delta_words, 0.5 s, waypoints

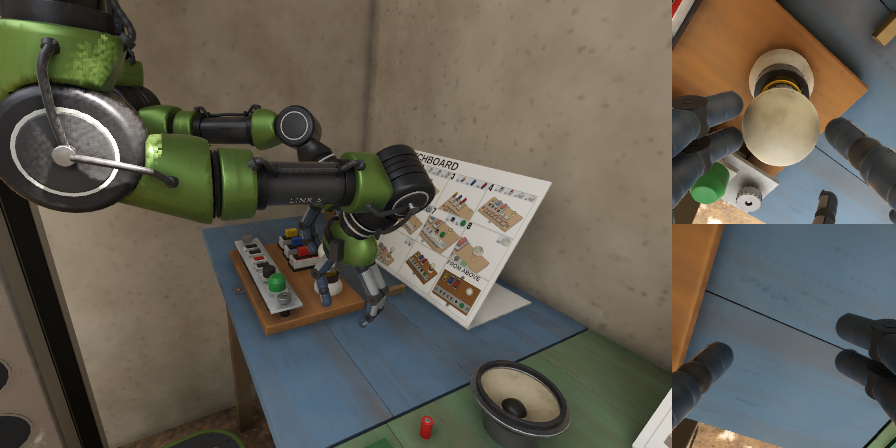R 27 335 484, -1 100 0, 84 1 -55, 60, tips 0 -39 145, 12 38 147, -12 38 147. L -3 294 620, 0 100 0, 88 0 -48, 47, tips 0 33 145, 12 -32 146, -12 -32 146. Base. Camera 1226, 1 36 93, 100 -3 0

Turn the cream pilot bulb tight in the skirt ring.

R right 0 open 1t500500500i500500500m500500500 L left 38 down 2 near 7 open 1t500499500i500500500m500501500 B500500500
